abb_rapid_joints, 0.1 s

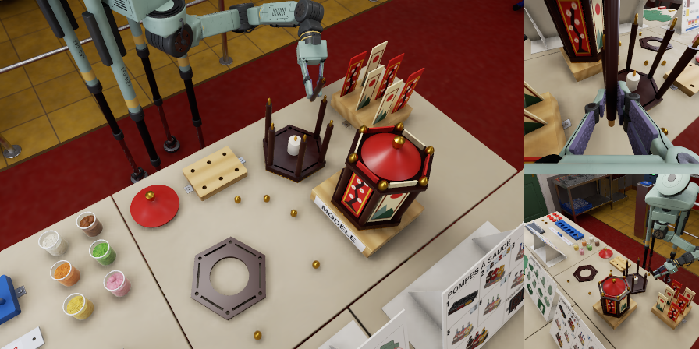R joints -90 71 66 116 68 65 31, 702 105 148, 55 -68 -49, -78 -62 -1, 17. Torso joints 584. Base. Camera 1018 -648 902, -30 46 -84, 82 57 2
MoveAbsJ [-90.3,70.8,66.2,116.1,68.4,65.4,30.9], vmax, fine, tool0;
g_MoveTo 16.7;
Set_torso [583.5];
Set_base [0.0,0.0,0.0];

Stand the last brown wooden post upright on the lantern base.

MoveAbsJ [-89.2,64.1,65.8,113.8,62.6,68.0,40.7], vmax, fine, tool0;
g_MoveTo 0.2;
